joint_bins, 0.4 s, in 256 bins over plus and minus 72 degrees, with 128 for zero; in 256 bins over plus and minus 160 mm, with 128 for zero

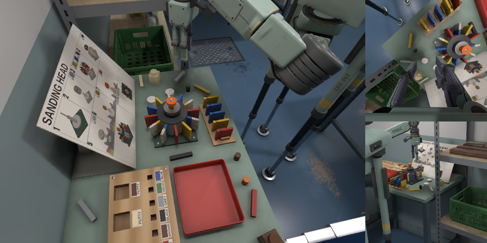R joints -30 108 63 100 65 112 160, 624 -175 1033, -1 0 -100, 86 51 0, 44. Torso joints 587. Base. Camera 939 286 1392, -34 -51 -79, -83 56 0

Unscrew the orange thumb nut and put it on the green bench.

119 129 137 114 134 124 133 93 128 128 128 128
